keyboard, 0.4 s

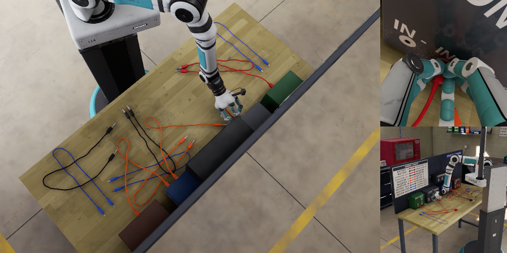R 260 1295 460, 54 59 -60, -83 25 -50, 12, tips 0 -10 144, 7 0 142, 11 12 147, -3 15 146, -13 -11 147. Base. Camera 1351, 4 95 31, 100 -4 0

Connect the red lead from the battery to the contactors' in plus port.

> a13 r11 w13 z14 thumb 0 -12 2 index 13 -5 4 middle 6 8 1 ring -9 8 1 little -9 -1 1
